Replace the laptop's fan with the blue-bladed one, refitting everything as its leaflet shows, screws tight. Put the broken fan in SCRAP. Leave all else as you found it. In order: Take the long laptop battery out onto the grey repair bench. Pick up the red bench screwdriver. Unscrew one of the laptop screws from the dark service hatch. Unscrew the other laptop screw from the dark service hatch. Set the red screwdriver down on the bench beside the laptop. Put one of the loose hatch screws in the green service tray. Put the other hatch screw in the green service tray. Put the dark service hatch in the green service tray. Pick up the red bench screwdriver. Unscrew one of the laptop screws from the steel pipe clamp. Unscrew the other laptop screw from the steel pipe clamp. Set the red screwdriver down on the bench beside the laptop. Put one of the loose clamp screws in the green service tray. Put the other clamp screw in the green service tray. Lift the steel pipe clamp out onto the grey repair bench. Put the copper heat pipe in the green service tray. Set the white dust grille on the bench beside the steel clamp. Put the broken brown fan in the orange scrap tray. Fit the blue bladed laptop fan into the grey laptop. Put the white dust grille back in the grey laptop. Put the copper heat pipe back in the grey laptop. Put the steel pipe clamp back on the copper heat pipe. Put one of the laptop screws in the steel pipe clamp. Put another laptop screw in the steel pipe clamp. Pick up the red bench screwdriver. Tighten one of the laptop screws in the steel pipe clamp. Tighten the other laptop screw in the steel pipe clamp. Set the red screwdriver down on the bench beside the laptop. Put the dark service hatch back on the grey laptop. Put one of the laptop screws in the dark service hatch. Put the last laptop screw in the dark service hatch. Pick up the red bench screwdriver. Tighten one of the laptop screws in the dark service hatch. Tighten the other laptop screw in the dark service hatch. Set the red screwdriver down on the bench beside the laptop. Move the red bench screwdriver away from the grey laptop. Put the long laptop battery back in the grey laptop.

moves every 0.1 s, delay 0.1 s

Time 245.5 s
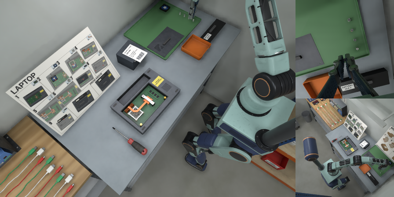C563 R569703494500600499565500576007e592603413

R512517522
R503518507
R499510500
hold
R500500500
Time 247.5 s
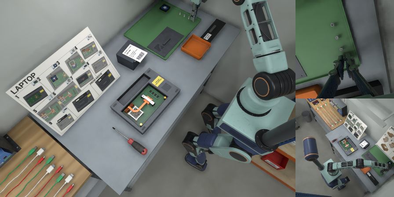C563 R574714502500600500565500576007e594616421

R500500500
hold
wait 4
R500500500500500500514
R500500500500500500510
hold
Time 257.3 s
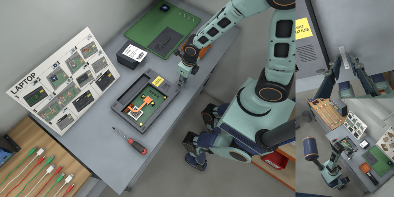C563 R546718383500600500562500579028e584571361

R500486500
R496475497
R490466494
R482469489500491500497
R474480483500476500500
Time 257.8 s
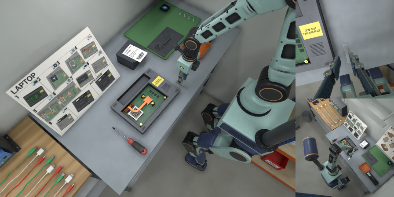C563 R543706381500600501561500580028e591568356

R466491479499466500497
R461497475499463499500
R457499473500462500500
R457500472500464500500
R457500472499464500500
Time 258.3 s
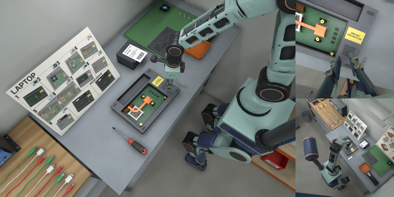C563 R523702368500600500500500600025e586569354

R457501473499464501500
R457501473499463501500
R460502474500462501500
R465505477500467501500
R470510480500477501500
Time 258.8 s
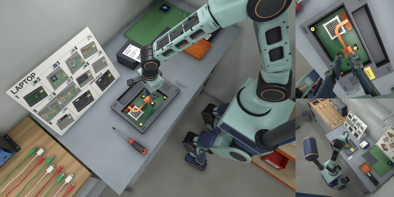C563 R501702353501600500436500577025e571577357

R479515487500487501500
R490517494
R498513499
R500506501
R501502500
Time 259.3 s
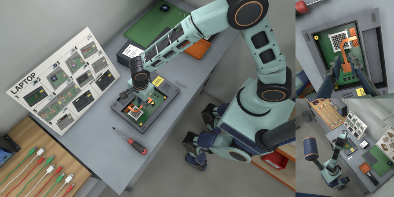C563 R493709349500600500424500565025e561584357

hold
hold
R500504500
R500508500
R501510500
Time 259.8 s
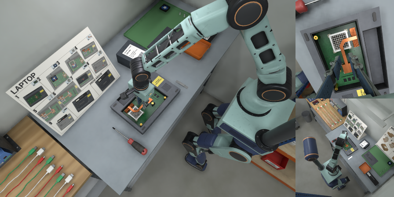C563 R494711348500600500424500566025e561584357

R501508500
R500504500
hold
hold
R500500500500500500475
hold
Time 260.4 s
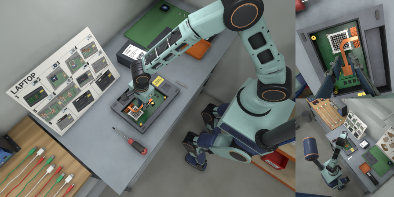C563 R494714349500600500424500566025e559586357

hold
hold
hold
hold
hold
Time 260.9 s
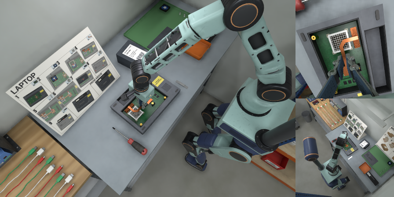C563 R494714349500600500424500565010e559586358

hold
R500489500
R501478502
R506472516500504500500
R513475531500509500500
